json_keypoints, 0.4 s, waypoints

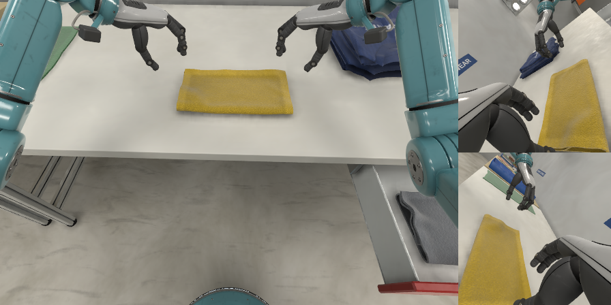R 662 -152 922, 11 17 -98, 55 81 20, 57, tips 15 11 124, 21 83 125, 4 83 125. L 664 142 923, 11 -17 -98, -55 81 -20, 57, tips 15 -11 124, 21 -83 126, 4 -83 125. Base. Head 0 56. Camera 197 0 1218, 56 0 -83, 0 -100 0
{"right": {"points": [648.4, -172.1, 1039.7, 640.5, -183.2, 914.3, 683.3, -120.6, 930.0], "thumb": [15.3, 10.8, 124.5], "index": [21.5, 83.1, 125.2], "middle": [3.7, 83.4, 125.3]}, "left": {"points": [650.5, 162.2, 1040.7, 642.8, 173.6, 915.4, 685.1, 111.0, 930.8], "thumb": [15.1, -10.6, 124.4], "index": [21.3, -82.7, 125.8], "middle": [3.8, -82.7, 125.5]}, "base": [0.0, 0.0, 0.000], "head": [0.001, 0.978]}

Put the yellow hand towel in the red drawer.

{"right": {"points": [685.8, -164.8, 973.7, 670.6, -186.5, 850.3, 715.6, -123.5, 858.2], "thumb": [15.6, 11.1, 124.4], "index": [21.4, 82.5, 125.2], "middle": [3.8, 82.8, 125.4]}, "left": {"points": [699.1, 132.6, 973.8, 685.3, 154.7, 850.4, 726.7, 89.6, 858.5], "thumb": [15.3, -10.9, 124.4], "index": [21.3, -82.9, 125.8], "middle": [3.9, -83.0, 125.5]}}
